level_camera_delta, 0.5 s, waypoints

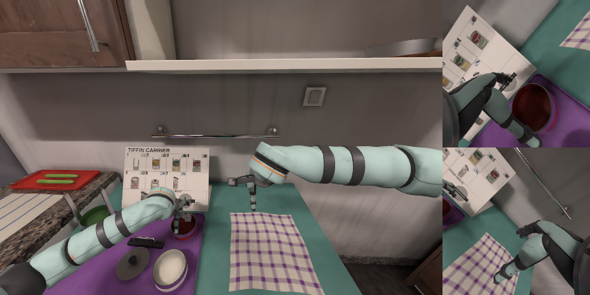R 91 332 352, 0 100 0, 4 0 100, 81, tips 13 -10 103, 18 89 104, 3 90 105. L -153 493 398, 0 100 0, -8 0 -100, 81, tips 12 25 95, 18 -103 96, 3 -104 97. Base. Camera 578, 0 43 90, 100 1 0

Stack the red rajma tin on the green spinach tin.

R500500500500500500500 L499538500500500500500t500492504i499505502m500504501 B500500500
